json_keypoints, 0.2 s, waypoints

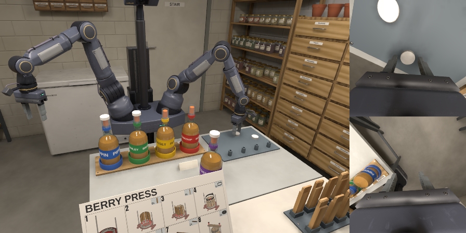R 280 -541 1032, 0 0 -100, -49 -87 0, 60. L 292 522 772, 0 0 -100, 45 -89 0, 57. Base. Camera 1269 -270 1447, -84 32 -43, 34 94 2
{"right": {"points": [280.6, -540.6, 1152.1, 299.9, -505.7, 1032.0, 260.2, -575.5, 1032.2]}, "left": {"points": [292.5, 522.3, 892.3, 309.9, 487.9, 772.3, 275.0, 556.4, 772.3]}, "base": [0.0, 0.0, 0.000]}

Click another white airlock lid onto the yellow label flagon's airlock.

{"right": {"points": [280.5, -540.8, 1152.0, 299.8, -505.8, 1032.0, 260.1, -575.6, 1032.1]}, "left": {"points": [292.8, 522.3, 883.3, 310.5, 488.1, 763.3, 275.7, 556.6, 763.3]}}
